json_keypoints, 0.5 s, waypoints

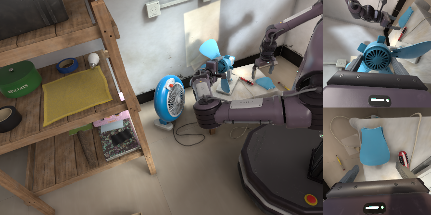R 309 -470 345, 0 0 -100, 67 74 0, 110. L 496 -204 539, -10 -96 -27, -11 28 -95, 85. Base. Camera 166 764 1285, 44 -54 -71, -84 -52 -13
{"right": {"points": [308.7, -470.0, 464.8, 265.4, -517.9, 344.6, 352.6, -421.5, 345.0]}, "left": {"points": [508.1, -88.9, 571.7, 490.5, -188.9, 488.9, 502.0, -218.6, 589.5]}, "base": [0.0, 0.0, 0.000]}

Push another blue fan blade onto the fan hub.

{"right": {"points": [298.2, -470.1, 436.9, 256.5, -519.4, 316.6, 344.4, -423.6, 317.2]}, "left": {"points": [508.5, -88.5, 571.9, 491.3, -190.2, 494.2, 501.7, -216.7, 585.7]}, "base": [1.0, 0.3, 0.000]}
